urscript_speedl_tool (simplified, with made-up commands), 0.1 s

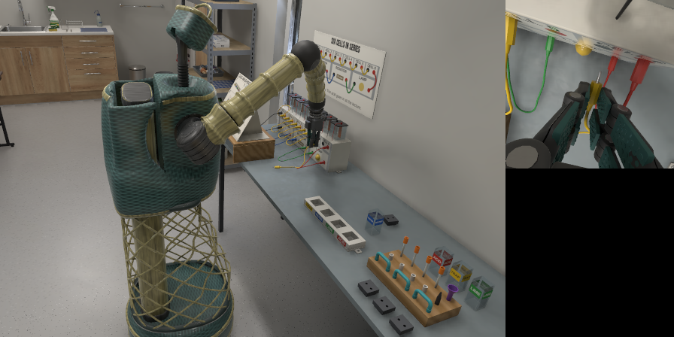R 358 809 1860, 3 100 2, 38 1 -92, 12. Base. Camera 957, 2 46 89, 100 -5 0

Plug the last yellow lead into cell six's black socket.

speedl(in_tool([0.028, -0.013, 0.003, 0.00, 0.00, 0.00]), a=5)
rq_move(255)
set_base([0.000, 0.000, 0.00])
